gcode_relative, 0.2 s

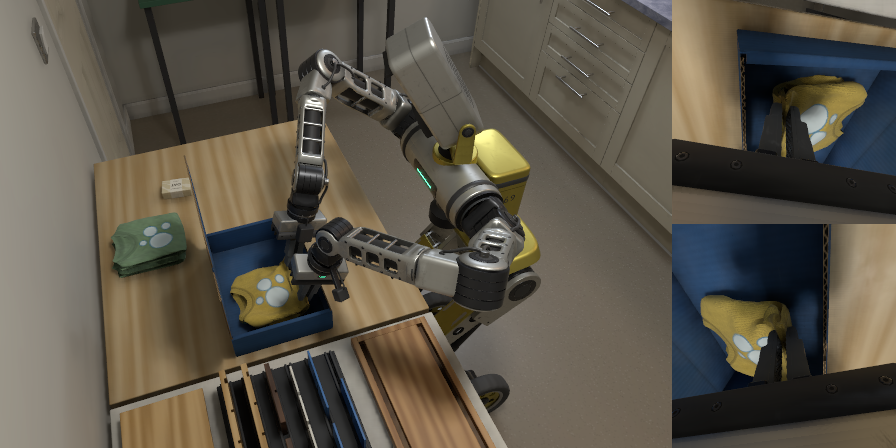R 460 48 63, 30 17 -94, -95 -4 -31, 7. L 460 152 62, 30 -18 -94, 95 -8 32, 7. Base. Camera 628 894 1052, -22 -66 -71, -94 33 -2

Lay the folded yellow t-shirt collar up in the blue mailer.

T1 G91 G1 X-5.2 Y0.2 Z-10.7 A0.1 B1.7 C0.0 S7.3
T2 G91 G1 X-4.4 Y0.0 Z-10.6 A0.1 B2.0 C0.0 S7.3
